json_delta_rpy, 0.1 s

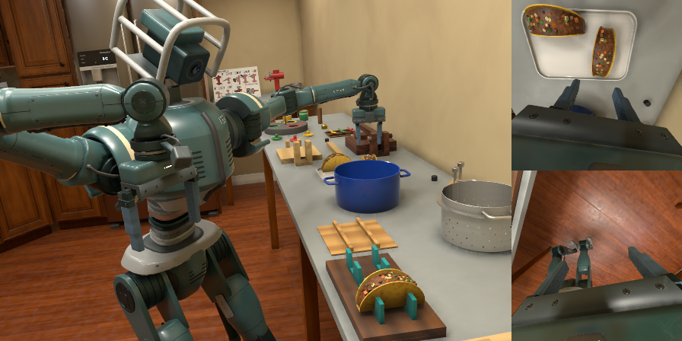R 320 -302 258, 0 -1 -100, 0 -100 1, 110. L 187 745 135, 0 -1 -100, 85 53 0, 60. Base. Camera 860 -709 543, -61 73 -29, 78 62 -10

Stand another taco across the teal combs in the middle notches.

{"left": {"position": {"x": -6.9, "y": 8.5, "z": -2.8}, "rotation": {"roll": 0.0, "pitch": 0.1, "yaw": 1.2}}}
